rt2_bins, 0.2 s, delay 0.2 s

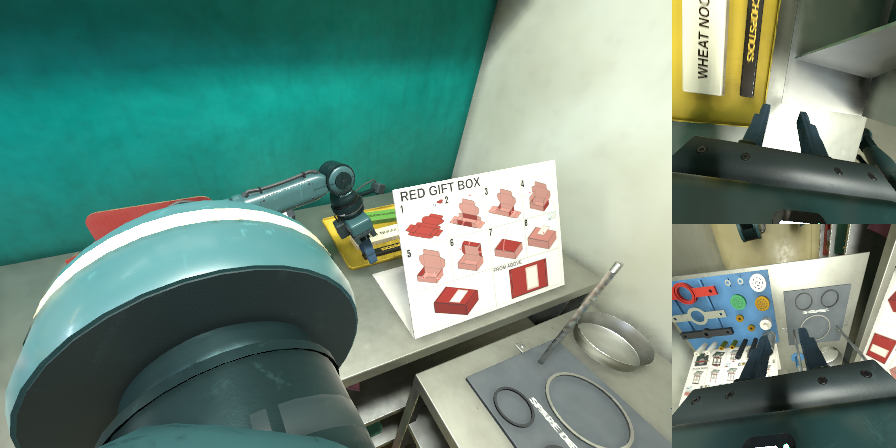R 399 -38 254, 9 0 -100, 0 100 0, 40. L 368 496 72, 31 -20 -93, -17 -97 16, 38. Base. Head 63 35. Camera 69 78 518, 37 73 -58, 89 -45 0

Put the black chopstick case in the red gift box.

0 128 128 128 128 128 128 162 141 132 128 128 130 131 166 128 128 128 128 128
